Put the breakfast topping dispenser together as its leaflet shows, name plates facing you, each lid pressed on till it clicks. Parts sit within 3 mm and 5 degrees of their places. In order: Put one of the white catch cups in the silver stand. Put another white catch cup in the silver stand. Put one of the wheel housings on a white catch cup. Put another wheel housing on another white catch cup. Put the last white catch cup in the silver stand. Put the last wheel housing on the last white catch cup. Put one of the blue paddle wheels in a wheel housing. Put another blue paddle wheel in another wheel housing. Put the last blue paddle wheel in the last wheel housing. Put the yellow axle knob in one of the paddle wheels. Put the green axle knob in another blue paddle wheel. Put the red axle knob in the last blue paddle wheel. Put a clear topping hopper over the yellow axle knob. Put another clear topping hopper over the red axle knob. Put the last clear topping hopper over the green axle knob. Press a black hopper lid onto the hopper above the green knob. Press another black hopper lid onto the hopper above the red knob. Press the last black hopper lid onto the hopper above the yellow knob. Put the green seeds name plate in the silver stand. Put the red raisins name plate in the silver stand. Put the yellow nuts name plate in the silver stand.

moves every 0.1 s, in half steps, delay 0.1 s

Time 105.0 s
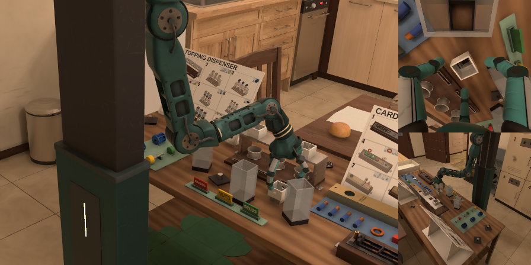C525 R574695592500600500402499520082t500451652i543525652m457525653e497646569

R500534502t500512500i490494500m510494500
R500518502t500512500i490494500m511494500
R500506500t500511500i490494500m511494500
Rt500502499i497498499m504498499
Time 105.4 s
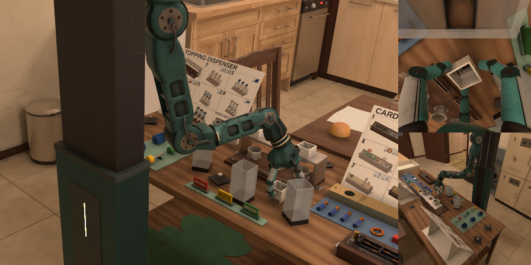C525 R574701592500600500402500521056t500464653i531518652m468519653e496647569

Rt500506497i494496497m510494496
Rt500512495i488493494m517490492
Rm517490493
Ri490494496
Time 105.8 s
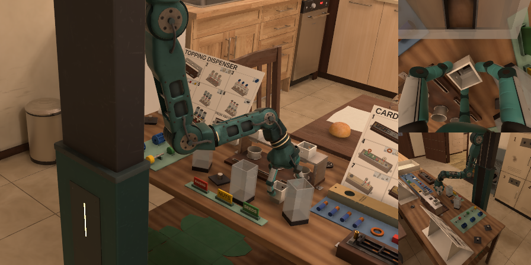C525 R574701592500600500402500521051t500465652i527515651m469518652e496647569

hold
R500496500
R500474504i491495497m516490494
R503446512
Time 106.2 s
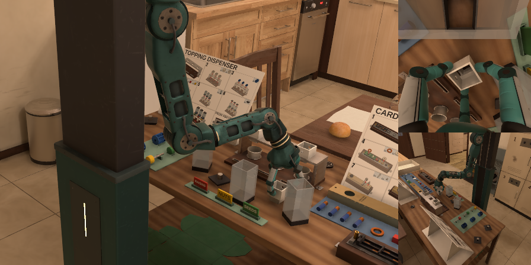C525 R574699592500600500402500521051t500465652i527515651m469518652e496647569

R504422532
R507410552
R508408572
R510414584
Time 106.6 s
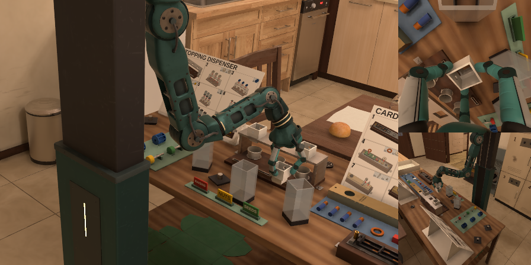C525 R575681602501600500402501521051t500465652i527515651m469518652e503644575

R511424592
R511432598t500512496m515489494
R511446604m515489494
R514458609m515489494
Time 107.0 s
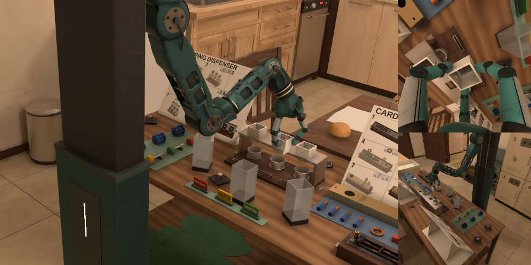C525 R577667622501600500402501521051t500465652i527515651m469518652e513637588

R515480601m515489494
R513502589m515489494
R509524564m515489494
R506538538m515489494
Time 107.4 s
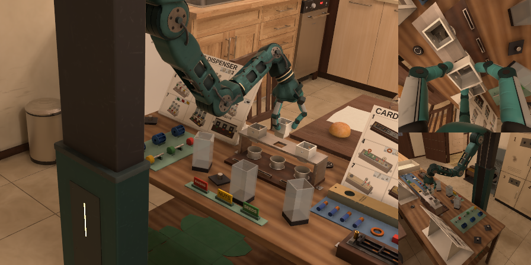C525 R580667641500600499402500521051t500465652i527515651m469518652e518629600

R503542514m515489494
R500536502m515489494
R500520498m515488494
Ri492495498m515488494
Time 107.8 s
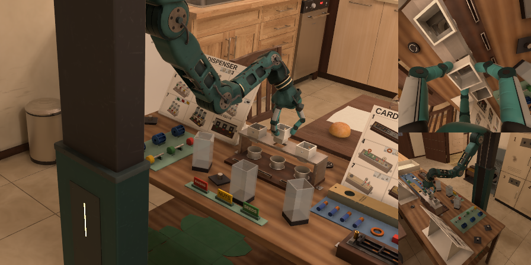C525 R580674643500600500402500521051t500465652i527515651m469518652e518629600

R500500500m515488494
Rm515488494
R500500500500502498500m515488494
R500502500502504498500m515488494
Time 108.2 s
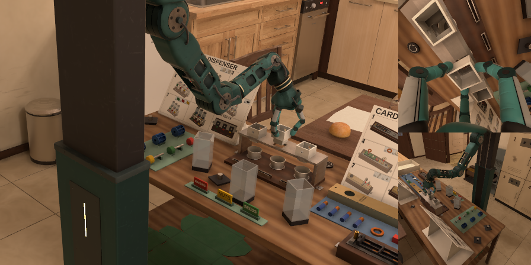C525 R581674643501600500402501521051t500465652i527516651m469518652e518629600

R500506500502504498500m515488494
R500512500m515488494
R500518500m515488494
R500522500m515488494
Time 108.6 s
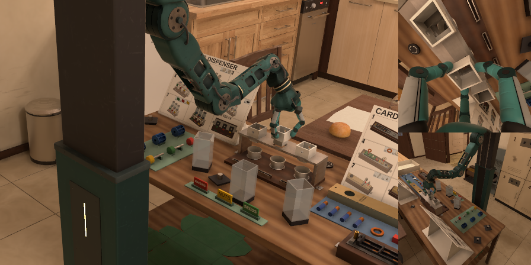C525 R581676643502600501403502523051t500465652i527516651m469518652e517630600

R498524500m515487494
R500522500m515487494
R500520500m515487494
R500512500m515487494
